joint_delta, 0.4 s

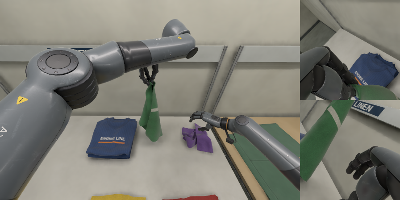R joints -2 59 0 105 109 -41 -53, 570 -321 1046, 38 37 -85, 61 59 53, 52, tips 17 13 123, 27 81 124, 6 81 124, -16 81 121. L joints 116 13 -86 53 90 -113 127, 630 -49 1317, 1 -4 -100, -33 -94 4, 0, tips 12 -39 123, 24 -51 125, 6 -55 126, -13 -47 121. Torso joints 789. Base. Head -5 36. Camera 138 -8 1559, 81 -7 -59, -9 -100 0

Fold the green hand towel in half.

R481512510515494508512501t500500500i500500500r500500500 L532545445603506575459500t511459477i498526486m500516492r499499500 B500500500 E500500
